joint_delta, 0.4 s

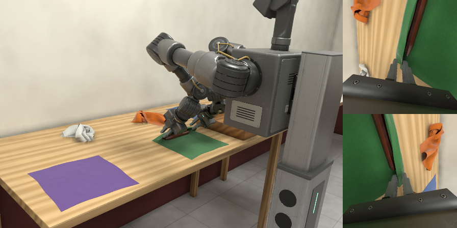R joints 100 -9 -137 124 -76 -50 -39, 494 -99 845, 69 1 -72, 72 1 69, 14. L joints 101 -6 -135 124 -73 -47 136, 492 108 848, 65 1 -76, -76 -1 -65, 14. Torso joints 704. Base. Camera -481 1079 1346, 67 -69 -28, -70 -71 7

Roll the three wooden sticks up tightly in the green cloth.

R510474496532466510569500 L516477493532485505557500 B500500500
